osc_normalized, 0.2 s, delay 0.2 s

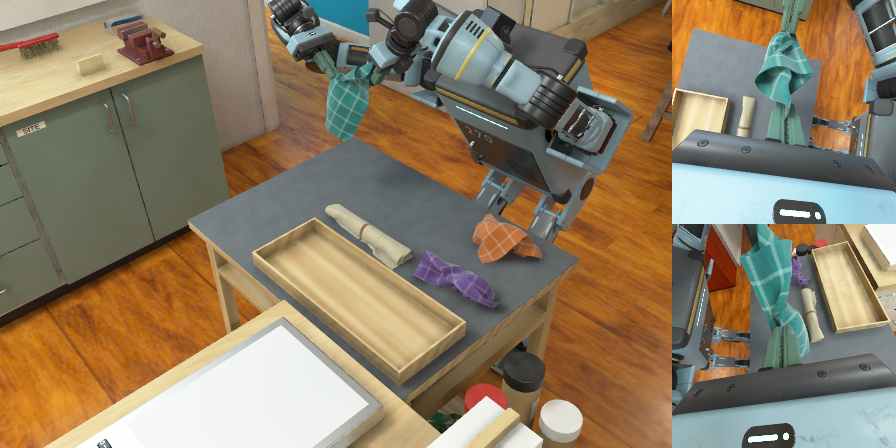R 485 -228 1181, -1 80 -60, 100 3 3, 2. L 472 -81 1214, -1 -58 -82, -100 1 0, 2. Base. Camera 1425 945 1890, -48 -62 -62, -76 65 -6

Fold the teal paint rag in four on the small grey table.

[-0.006, -0.017, -0.059, 0.019, 0.006, -0.002, 0.93, -0.003, 0.003, 0.037, 0.118, -0.002, 0.001, 0.93, 0.000, 0.000, 0.000]
